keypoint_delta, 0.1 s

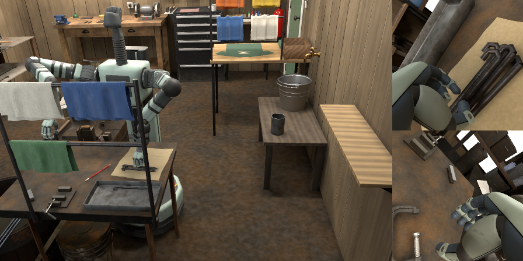R -788 839 1563, 0 100 1, -26 1 -97, 39, tips 12 13 104, 18 65 105, 3 65 105, -11 65 102. L -338 986 1458, 1 100 0, 24 0 97, 6, tips 14 -26 90, 15 -52 91, 6 -37 62, -8 -34 55. Base. Camera 1724, -2 47 88, 100 4 0

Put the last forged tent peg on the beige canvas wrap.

R500500500501500504498500496t500500500i500499500m500500499r500500500 L500497500501499505499499496t500501500i500500500m500500501r500500501 B500500500
